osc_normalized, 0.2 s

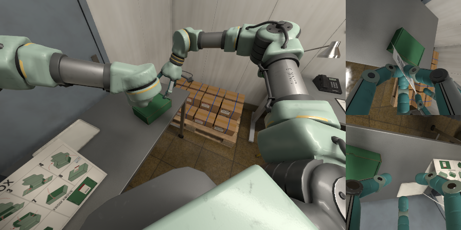R 558 -195 353, 0 43 -90, -34 85 40, 44, tips 0 -30 147, 26 15 147, -26 15 147. L 510 -70 398, 68 1 -73, 73 1 68, 0, tips 0 8 144, 5 -3 143, -6 -4 143. Base. Camera 98 -33 733, 60 -28 -75, -42 -91 0

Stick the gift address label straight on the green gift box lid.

[-0.006, 0.001, 0.003, 0.000, 0.000, 0.000, 0.38, 0.000, 0.000, 0.000, 0.000, 0.000, 0.000, 0.000, 0.000, 0.000, -0.009, -0.001, 0.004, 0.000, 0.000, 0.000, 1.00, 0.000, 0.000, 0.000, 0.000, 0.000, 0.000, 0.000, 0.000, 0.000, 0.157, -0.279, 0.076]
